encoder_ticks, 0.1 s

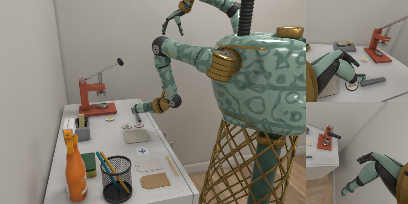R joints 153 43 62 93 108 79 -136, 418 -187 375, 0 0 -100, 100 0 0, 81, tips 13 -10 103, 18 89 104, 3 90 105. L joints 105 -9 12 121 18 82 60, 436 100 65, 64 -50 -58, -63 -77 -4, 16, tips 13 -19 104, 13 -59 106, 5 -37 62. Torso joints 685. Camera -107 905 482, 47 -81 -36, -86 -50 0
3785,2534,2748,3103,3279,2949,497,81,13,-10,103,18,89,104,3,90,105,3247,1951,2190,3427,2258,2981,2734,16,13,-19,104,13,-59,106,5,-37,62,685

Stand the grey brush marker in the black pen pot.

3786,2534,2749,3103,3280,2950,496,81,13,-10,103,18,89,104,3,90,105,3229,1956,2176,3387,2189,2939,2728,16,13,-19,104,12,-60,105,5,-37,62,684
